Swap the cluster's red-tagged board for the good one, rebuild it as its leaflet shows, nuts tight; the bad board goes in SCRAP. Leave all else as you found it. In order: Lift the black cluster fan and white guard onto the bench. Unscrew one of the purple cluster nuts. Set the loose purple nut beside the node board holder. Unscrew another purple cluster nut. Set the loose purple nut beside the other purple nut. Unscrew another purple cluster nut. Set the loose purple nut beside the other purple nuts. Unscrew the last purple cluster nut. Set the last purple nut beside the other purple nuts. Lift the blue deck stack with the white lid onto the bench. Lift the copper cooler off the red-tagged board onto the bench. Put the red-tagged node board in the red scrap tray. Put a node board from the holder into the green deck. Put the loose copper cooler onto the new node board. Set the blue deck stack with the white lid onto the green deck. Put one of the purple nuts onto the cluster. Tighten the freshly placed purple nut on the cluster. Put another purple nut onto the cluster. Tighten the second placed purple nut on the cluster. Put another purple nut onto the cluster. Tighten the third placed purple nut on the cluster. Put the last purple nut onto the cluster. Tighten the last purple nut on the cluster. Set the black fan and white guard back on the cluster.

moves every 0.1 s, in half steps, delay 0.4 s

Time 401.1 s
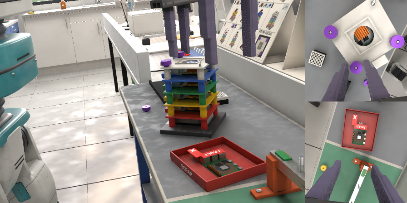C518 R531534408500600500593500538064e460473384 L515548500500600500424500435033e474491562

L500500500500382500500
L500500500500382500500
L500500500500384500500e501500502
L500500500500384500500
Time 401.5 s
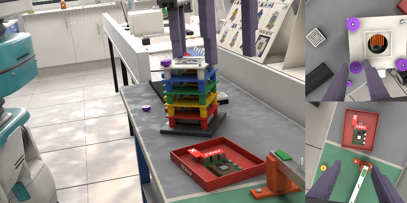C518 R531534408500600500593500538064e460473384 L515548500500600500477500403033e474491562

L500498500500382500500
L500500500500382500500e501500502
L500500500500384500500
L500500500500384500500
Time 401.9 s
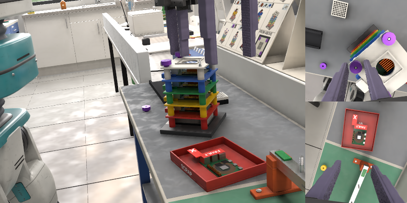C518 R531534408500600500593500538064e460473384 L515548500500600500561500421033e474491562

L500500500500382500500e501498502
L500500500500382500500
L500498500500382500500
L500500500500384500500
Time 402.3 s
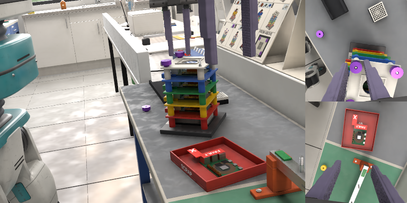C518 R531534408500600500593500538064e460473384 L515548500500600500600500497033e474492562

L500500500500384500500e500502500
L499500498498382501500
L500500500498382501500e502496499
L500500500500384500500
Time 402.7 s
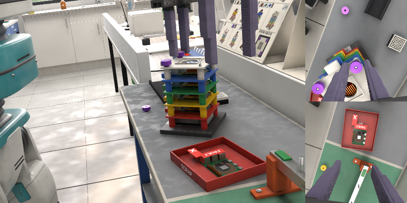C518 R531534408500600500593500538064e460473384 L515548500500600500565500576033e474492562

L500500500500384500500
L500500500500382500500
L500500500500382500500
L500500500500386500500e500500500
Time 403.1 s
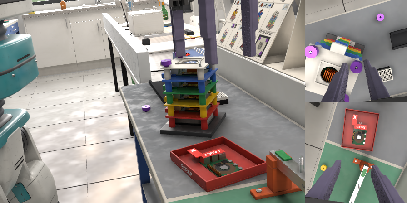C518 R531534408500600500593500538064e460473384 L515548500500600500483500598033e474492562

L500500500500424500500
L500498500500470500500
hold
L500500500
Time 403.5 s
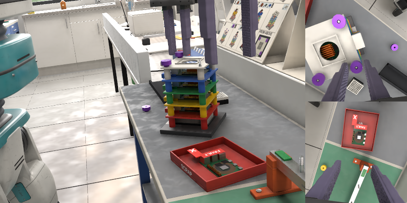C518 R531534408500600500593500538064e460473384 L515548500500600500413500549033e474493562

L500500500500500500495
hold
L500500500500500500495
hold
hold
